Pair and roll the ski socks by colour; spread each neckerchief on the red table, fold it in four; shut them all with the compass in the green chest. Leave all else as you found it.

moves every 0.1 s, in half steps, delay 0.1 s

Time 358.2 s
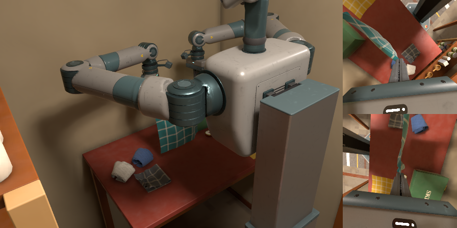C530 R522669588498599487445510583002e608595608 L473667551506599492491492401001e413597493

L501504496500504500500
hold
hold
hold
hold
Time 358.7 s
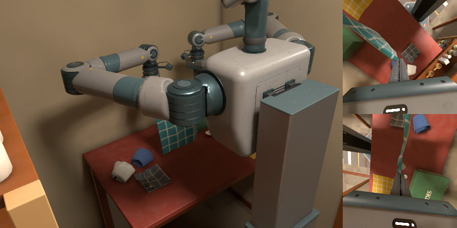C530 R523669588500599487444511582002e607595608 L473669551505599491489492401001e413598493

hold
hold
hold
hold
hold
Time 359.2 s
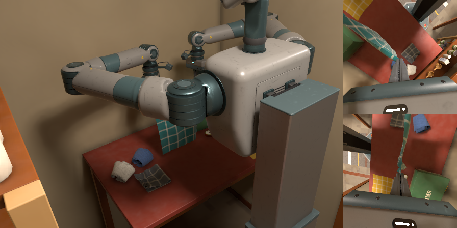C530 R523669588500599487444511582002e607595608 L473669551505599491489492401001e413598493

hold
hold
hold
hold
hold
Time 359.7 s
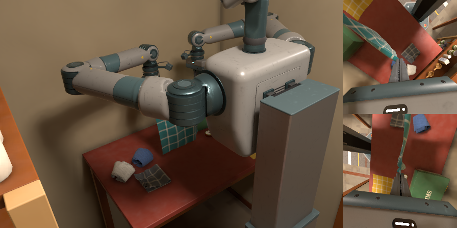C530 R523669588500599487444511582002e607595608 L473669551505599491489492401001e413598493

hold
hold
hold
R505520487500500498500 L506520489498500500500
R511544478499500496500 L513544478497500497500
R517566467497500495500 L521566468e502538500
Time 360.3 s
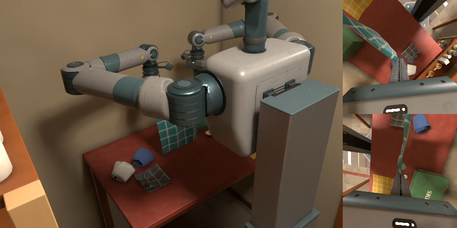C530 R523670588500599487444511582002e607595608 L473669551506599491489492401001e413598493

R520572463497498495500 L522572464497500497500
R523568458497498495500 L525568458497500497500
R528564455499500496500 L528564457497500497500
R531558451499500496500e500532498 L531558453497500497500
R531556451499500496500e500528498 L531556451
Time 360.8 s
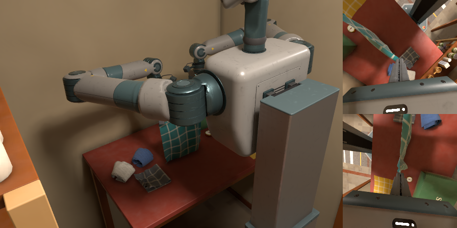C530 R527684581504599485444514582002e607603608 L477683544507599488489489401001e413606492

R531556449499500496500 L531556449498500498500
R531556449499500496500 L531556449498500498500
R534556448501500494500 L534558448
R534556448501498494500 L534558448497500497500
R534558446 L534558446
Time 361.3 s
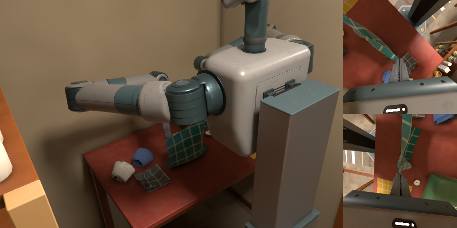C530 R533695572506599485445516582002e607609608 L483694535509599487489488401001e413615490

R534560446501500496500 L534560446
R537562444 L537562444
R537564441 L539566441
R540568439 L540568439502500500500
R540570437502500502500e507552487 L540570437e516554493
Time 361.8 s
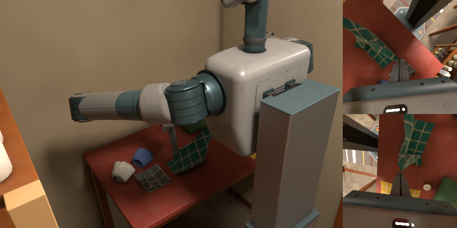C530 R541709560509599486445517582002e607619606 L491708524510598485489487402001e415626488

R540572437 L540570437503500503500e518556494
R540570437503500503500 L540570439
R537568441 L539568443503500503500
R535564444503498503500 L536564446503500503500
R531560449503500503500 L534560448505500503500
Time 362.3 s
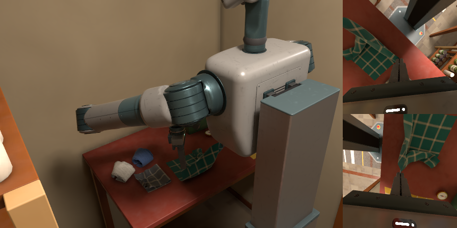C530 R549723548508599487445515582002e609630603 L499723512508599487489488401001e418638486

R531558453505500505500 L531556451505500503500
R528554455507500506500 L528554455507500504500
R525550458509500506500 L525550458509500504500
R522544464509500506500 L522546464509500506500
R519540469511500506500 L521542470511500506500
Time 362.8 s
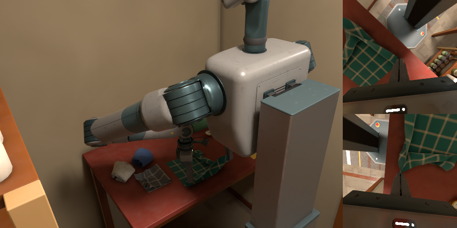C530 R555736539505599491445510583002e611642599 L506735502506599491489492401001e423650483

R515534477511500506500e503532484 L516536475509500506500
R514528481509500506500e503528484 L512530480509502506500
R509520486509500506500 L507524485509500506500
R507516487 L506520489
R504508493505500503500 L506512493505500503500
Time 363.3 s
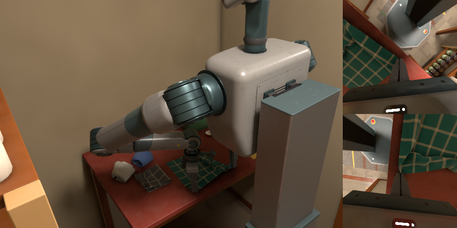C530 R558743534501600498445503583002e612650595 L509743497501600498489498401001e427658480

hold
hold
R500500498
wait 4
L500500498
hold
hold
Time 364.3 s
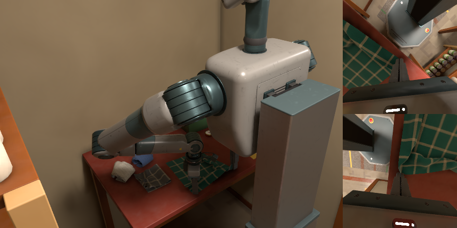C530 R559744533500600500445500583002e612652594 L509744497500600500489500401001e429660480

R503500495500500500510
R506500491500500500521
R509500486
R510498484500500500512
R510498482
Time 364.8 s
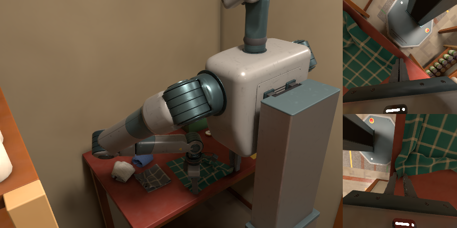C530 R559744532500600500445500583034e613652593 L509744497500600500489500401001e429660480

R510498482500500500505
R509498486
R506496489
R503486495498500500500
R500472498497500497500
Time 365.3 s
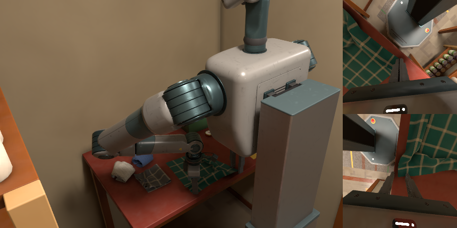C530 R561744530500600500445500583040e613654592 L509744497500600500489500401001e429660480

R497452503495500497500
R497436505493500494500e488454526
R494430507493500494500
R492432510493500494500
R482444517
